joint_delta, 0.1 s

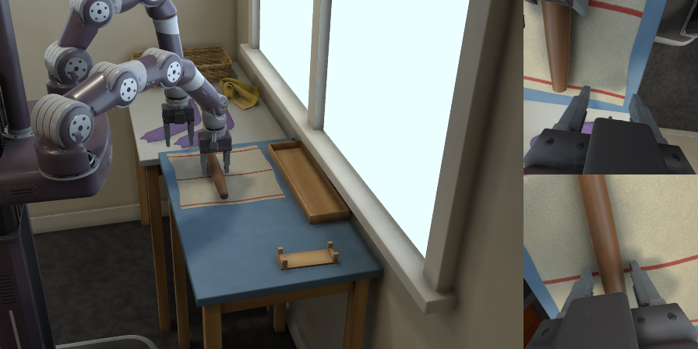R joints -43 77 3 56 4 41 -50, 447 193 25, 0 7 -100, 100 0 0, 58. L joints 22 31 36 105 -1 8 -111, 353 308 73, 0 0 -100, -100 -1 0, 62. Torso joints 811. Base. Camera 199 -1507 989, 20 84 -50, 98 -22 1

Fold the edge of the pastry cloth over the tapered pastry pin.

R503426520569502484494500 L497506501496502499496500 B500500500
